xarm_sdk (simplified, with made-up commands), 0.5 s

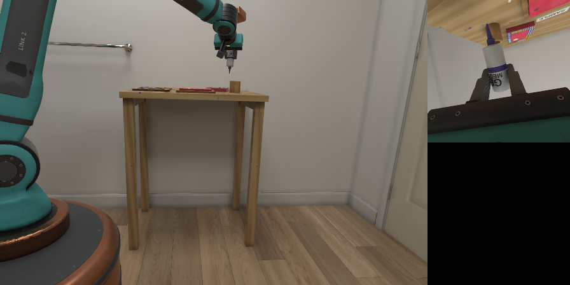R 770 -420 966, 88 7 -48, -8 100 0, 30. Camera -444 -681 869, 94 25 -23, 26 -96 3
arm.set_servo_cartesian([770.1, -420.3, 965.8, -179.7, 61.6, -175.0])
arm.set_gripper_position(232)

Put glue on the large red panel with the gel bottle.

arm.set_servo_cartesian([905.6, -416.0, 950.6, -179.0, 72.6, -174.2])
arm.set_gripper_position(189)
